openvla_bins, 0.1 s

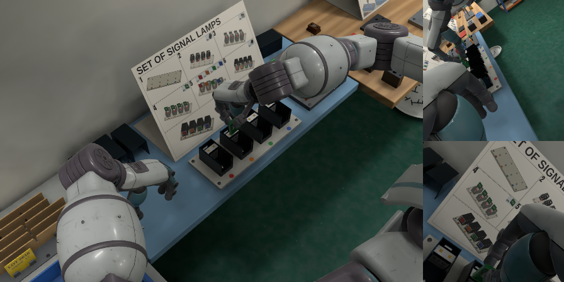R 58 -57 1364, 10 56 83, -70 -55 45, 3, tips 22 46 153, 30 69 155, 6 70 155. L -136 143 1175, 0 62 78, -72 55 -43, 62, tips 21 -16 153, 30 -99 155, 5 -99 155. Base. Camera 1173, 0 -62 -78

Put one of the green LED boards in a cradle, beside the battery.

119 139 121 129 128 128 0 128 128 128 129 127 128 128 127 128 128 128 128 128 128 128 133 128 128 128 128 128 128 128 128 128 128 128 128
